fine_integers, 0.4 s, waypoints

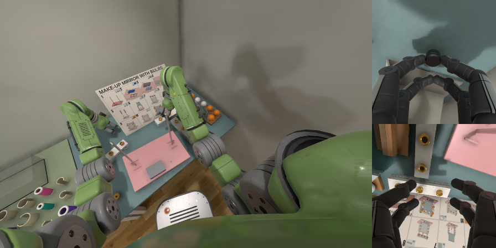R 558 -59 934, 15 9 -98, -59 81 -2, 55, tips 18 -36 147, 18 36 146, -18 36 146, -18 -35 146. L 636 307 818, 21 -17 -96, 68 74 1, 20, tips 18 16 147, 18 -20 147, -18 -6 143, -18 6 143. Base. Camera 104 -18 1470, 55 -16 -82, -27 -96 0
55842,-5924,93394,-9231,28193,583,5545,1810,-3570,14659,1842,3574,14644,-1842,3577,14648,-1842,-3550,14637,63600,30735,81803,10496,26803,-1275,2008,1836,1617,14681,1842,-1991,14665,-1842,-636,14298,-1842,574,14278,0,0,0

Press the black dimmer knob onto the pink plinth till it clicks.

55789,-5935,93424,-9229,28186,584,5598,1810,-3591,14662,1842,3656,14669,-1842,3655,14641,-1842,-3589,14621,57421,30549,95707,9737,24108,644,537,1836,327,14177,1842,-83,13972,-1842,-41,14060,-1842,-91,13958,11,-2,0
